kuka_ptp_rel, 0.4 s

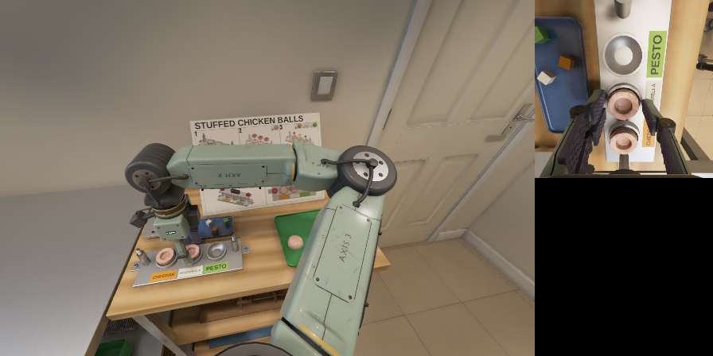R joints 46 107 -74 129 -67 92 -4, 548 133 43, 0 0 -100, -100 1 0, 49. Torso joints 592. Base. Camera 242 -14 476, 79 -13 -60, -17 -99 0

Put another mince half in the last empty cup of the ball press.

PTP_REL {A1 3.18, A2 1.72, A3 5.49, A4 -2.45, A5 4.61, A6 3.81, A7 -1.99}
GRIP(51.8)
